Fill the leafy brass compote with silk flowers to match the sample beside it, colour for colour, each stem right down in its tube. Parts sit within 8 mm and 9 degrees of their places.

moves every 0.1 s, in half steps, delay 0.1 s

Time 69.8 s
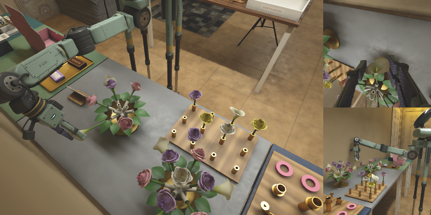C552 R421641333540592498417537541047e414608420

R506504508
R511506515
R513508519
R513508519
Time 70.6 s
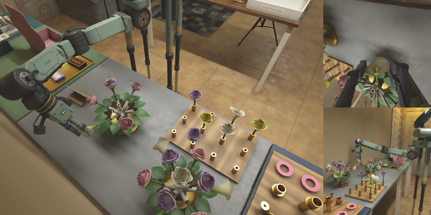C552 R426644339539592498417537541047e403614427

R516512521
R515510520
R511508517
R508508512
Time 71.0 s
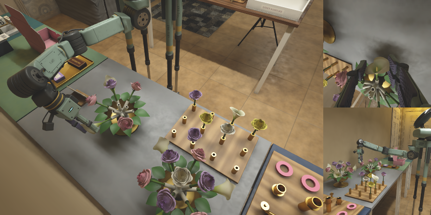C552 R429646344539592498417537541047e399618431

R505504507
hold
R503502503501498498500
hold
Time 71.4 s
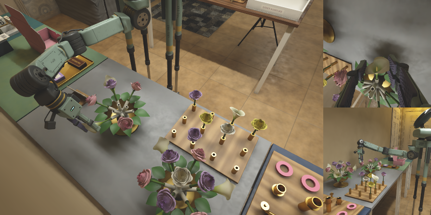C552 R430647344540592498417537542047e398618431

hold
R504502501500498500529
hold
hold
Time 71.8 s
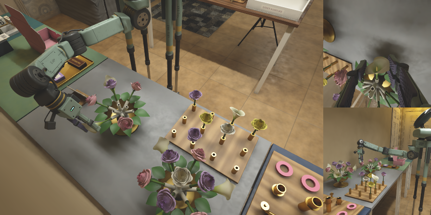C552 R430647344540592498417537541052e398618431

hold
hold
hold
hold
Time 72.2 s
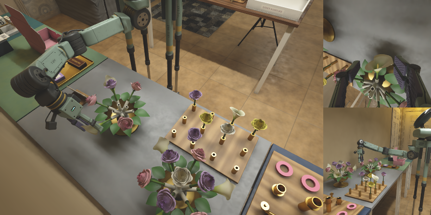C552 R430647344540592498417537541076e398618431

hold
R498498499
R491484498
R486466498
R482438503
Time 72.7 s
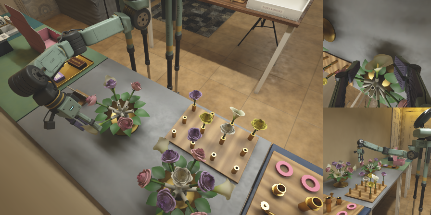C552 R428644344540592498417537541077e399616431

R489418507499500502500e507440501
R523414516495500503500
R563428524491500508500
R592448527487498510500
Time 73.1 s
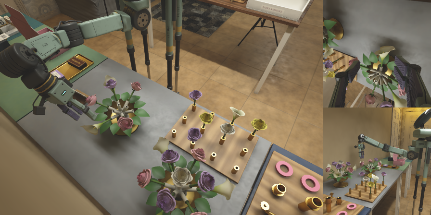C552 R433627347538593495416536540077e398606433

R603462529483498511500
R603476529481498513500
R608480527481498513500
R607484525481498513500
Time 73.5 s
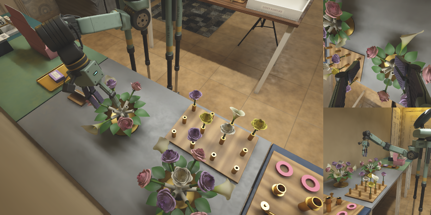C552 R455621353528594483412533534077e397602435

R610486527480496515500
R610490527480496515500
R612492526478498513500e533476476
R612494526478498513500e544482466
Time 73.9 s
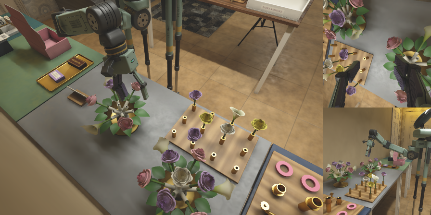C552 R478619359519593469408527528076e403595432

R612496526480498515500e552480463
R610498524481496513500e561468465
R609498523481496513500e568460468
R609500523480498515500e575464466
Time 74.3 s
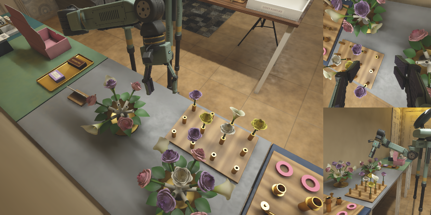C552 R501618364510589456405521522077e415589425

R613504524480498515500e587474461
R610506521478498513500e596490457
R611508523478496513500e604502457
R610510521480496515500e609496466
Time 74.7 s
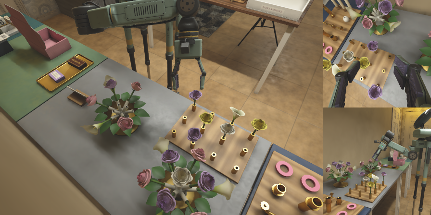C552 R524619369501582443403514518076e436586416

R610512519480498515500
R609516516480498515500
R609520516478498513500
R608528512480496512500
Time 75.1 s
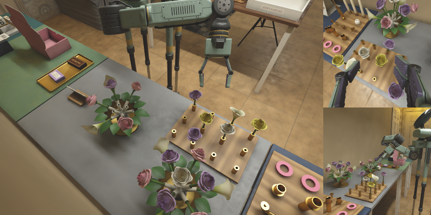C552 R548623373494573432401506515077e461583413

R604536506483496511500
R589552496488498508500
R573566488492498506500
R543560483495498503500
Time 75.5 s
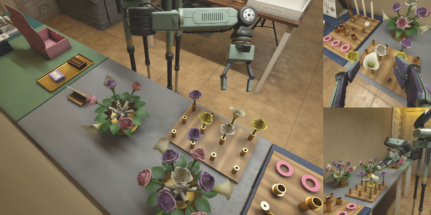C552 R567633373490565425401500513077e483587414

R516542484
R501522490
R498510496
hold
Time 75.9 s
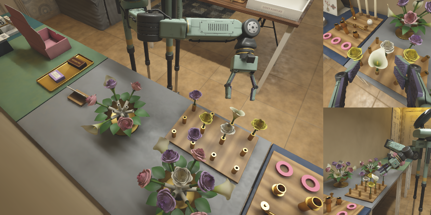C552 R569638371490564424401500513077e486590413

hold
R498506496
R498516493
R497530487
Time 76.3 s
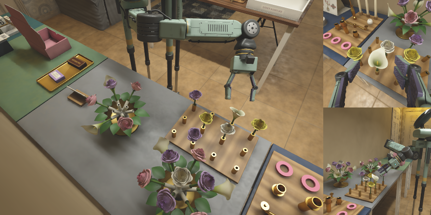C552 R569640370490564424401500513076e485591413

R498540480
R496544473
R496540473
R497530479
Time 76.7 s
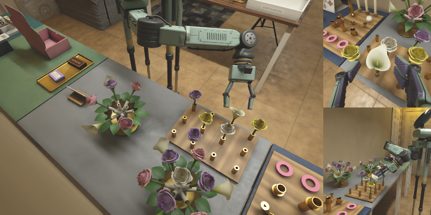C552 R568648365490564424401500513077e485596411

R499520486
R498508493
hold
hold
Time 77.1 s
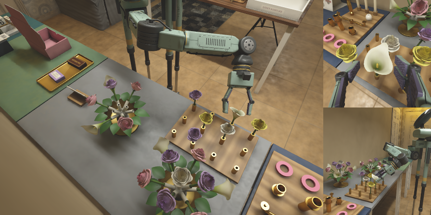C552 R568651363490564424401500513077e485597411

R502500501500500500469
hold
R500500500
hold
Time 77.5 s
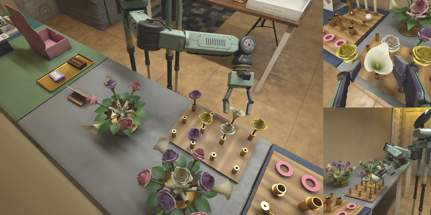C552 R568651363490564424401500513064e485597411

hold
hold
hold
hold
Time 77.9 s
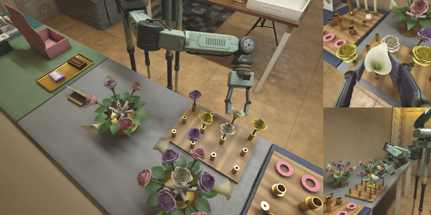C552 R568651363490564424401500513051e485597411

R500498500
R500486500
R501466498
R500436500
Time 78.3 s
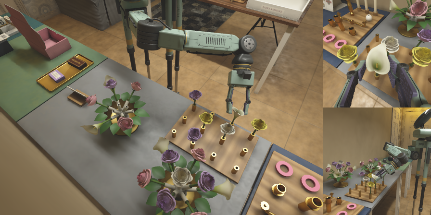C552 R568648363490564424401500513047e485596411

R497410500502500501500
R486400501504498511500
R470400501505496519500
R453418503508492528500
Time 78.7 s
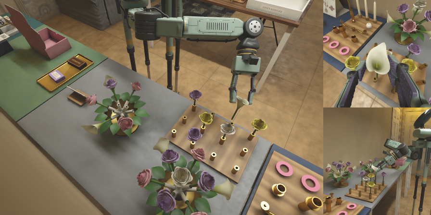C552 R565628363487565425401493511047e483586414

R439442504510492532500
R428464502510492535500
R421478504510492537500
R417492506510490537500
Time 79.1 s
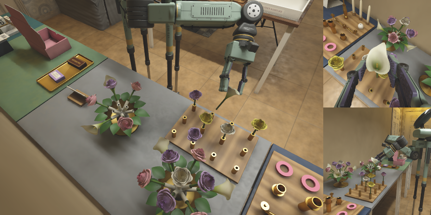C552 R551619364476566429405468503047e476578416

R417504506510490537500
R415514505510492537500e456494500
R418520504510492537500e456512490
R420528506512492536500e458516488
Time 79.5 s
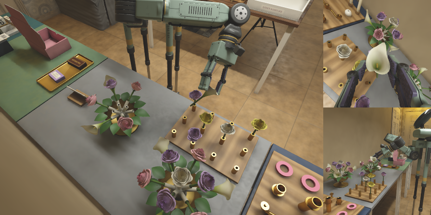C552 R533621365464563431417445493047e466577416

R424532504512492536500
R424536504510492537500
R427538504509492536500
R428542505510492535500
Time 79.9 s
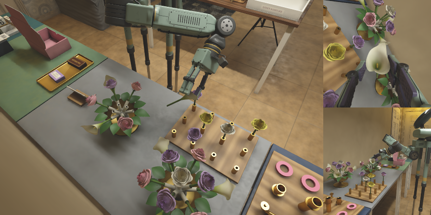C552 R517628366452556432435426484047e458577416

R430544506510492535500
R428548505510492532500
R428552505508494528500
R444542505506496518500
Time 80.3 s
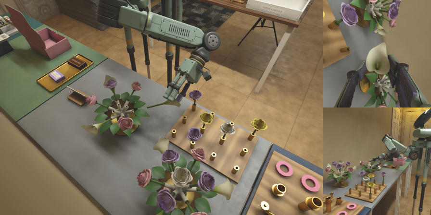C552 R502638367444549433455414475047e452578416

R463528503
R483512502
R494504501
hold
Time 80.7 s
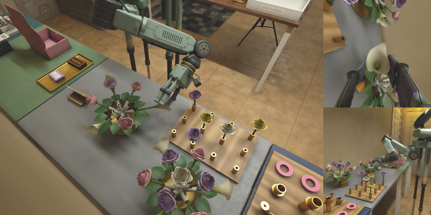C552 R497642368443548433458413474047e449578416

hold
hold
R492504501502502501500
R482510503
R476512504
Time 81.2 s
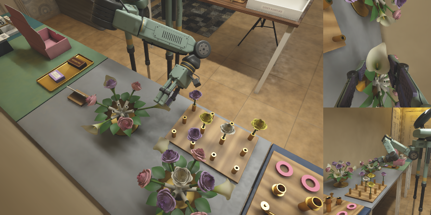C552 R496643368442548434458413474047e448578416

R479510503
R479510503
R477510502
R475510502
